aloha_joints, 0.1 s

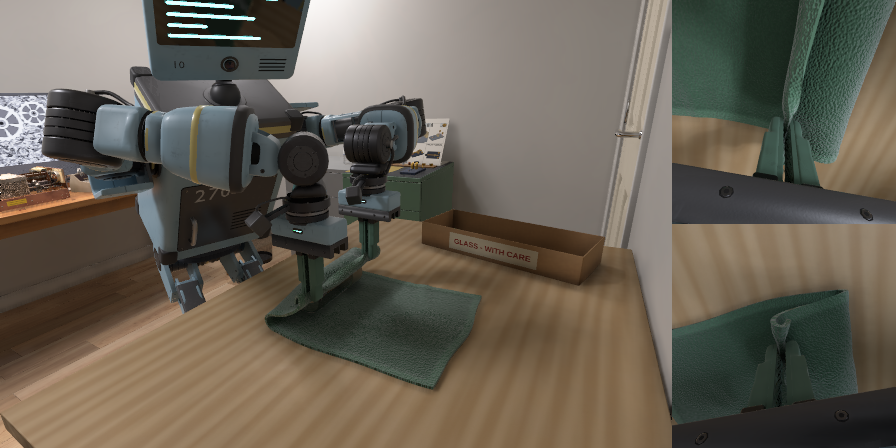R joints 137 18 -109 75 -74 79 -53, 602 -102 74, 0 0 -100, -96 -27 0, 6. L joints 131 23 -99 91 98 -85 -7, 539 84 73, 0 0 -100, -96 -26 0, 4. Torso joints 312. Base. Camera 1052 -412 355, -74 60 -30, 64 77 -4
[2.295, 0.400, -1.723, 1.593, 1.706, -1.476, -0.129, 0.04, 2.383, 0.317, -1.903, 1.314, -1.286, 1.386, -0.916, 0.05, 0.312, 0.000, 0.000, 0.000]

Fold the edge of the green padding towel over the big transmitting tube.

[2.295, 0.401, -1.723, 1.595, 1.705, -1.475, -0.126, 0.00, 2.383, 0.321, -1.902, 1.317, -1.289, 1.382, -0.915, 0.04, 0.312, 0.000, 0.000, 0.000]
